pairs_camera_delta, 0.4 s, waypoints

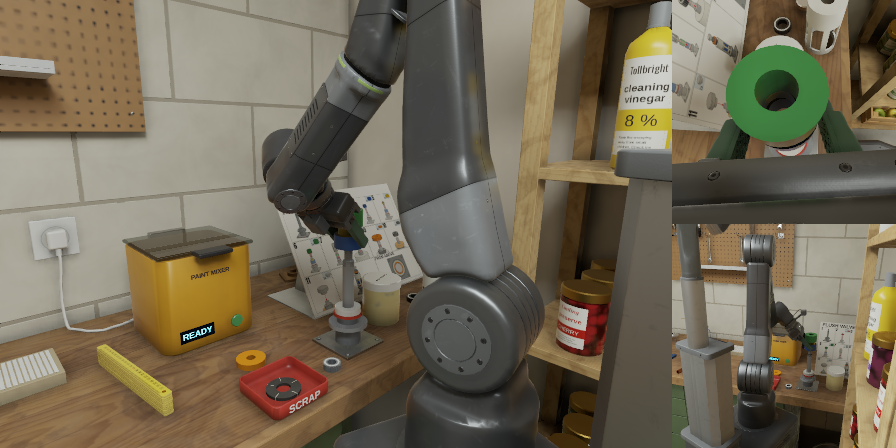R 24 27 801, 45 57 68, 77 14 -62, 54. Base. Camera 417, 0 -98 -21

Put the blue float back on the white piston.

position x=+0 y=+70 z=+16 rotation rx=-0.1 ry=-0.1 rz=+0.1 grip=-8 | base forward=+0 left=+0 turn_left=+0.0
